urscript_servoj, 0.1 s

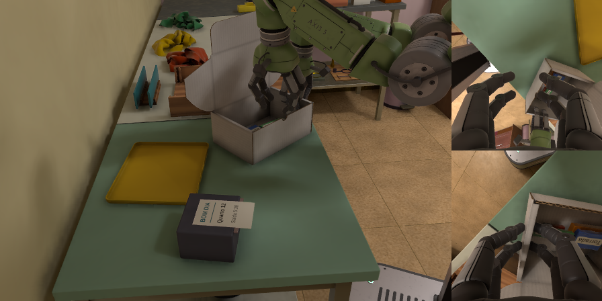R joints -10 -28 61 72 134 124 70, 448 -144 82, 10 -3 -99, 24 97 -1, 7, tips 18 -9 145, 18 13 147, -18 7 145, -18 -15 147. L joints -8 -37 88 67 80 -161 -103, 413 113 205, -1 -14 -99, 99 -12 0, 39, tips 18 28 147, 18 -28 147, -18 -27 146, -18 28 146. Torso joints 770. Base. Camera 151 911 615, 38 -75 -54, -91 -42 -5
servoj([-0.1757, -0.4897, 1.0710, 1.2544, 2.3360, 2.1699, 1.2183]) # right
rq_move(241) # right
set_thumb([0.018, -0.009, 0.145]) # right
set_index([0.018, 0.013, 0.147]) # right
set_middle([-0.018, 0.007, 0.145]) # right
set_ring([-0.018, -0.015, 0.147]) # right
servoj([-0.1468, -0.6416, 1.5306, 1.1701, 1.4037, -2.8084, -1.7910]) # left
rq_move(175) # left
set_thumb([0.018, 0.028, 0.147]) # left
set_index([0.018, -0.028, 0.147]) # left
set_middle([-0.018, -0.027, 0.146]) # left
set_ring([-0.018, 0.028, 0.146]) # left
set_torso([0.770])
set_base([0.000, 0.000, 0.0000])

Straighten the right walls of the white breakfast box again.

servoj([-0.1436, -0.4913, 1.0822, 1.2417, 2.3714, 2.1409, 1.0421]) # right
rq_move(255) # right
set_thumb([0.018, -0.005, 0.143]) # right
set_index([0.018, -0.002, 0.140]) # right
set_middle([-0.018, -0.002, 0.140]) # right
set_ring([-0.018, 0.000, 0.141]) # right
servoj([-0.1464, -0.6425, 1.5307, 1.1710, 1.4037, -2.8086, -1.7912]) # left
set_index([0.018, -0.027, 0.147]) # left
set_base([0.000, 0.000, -0.0001])
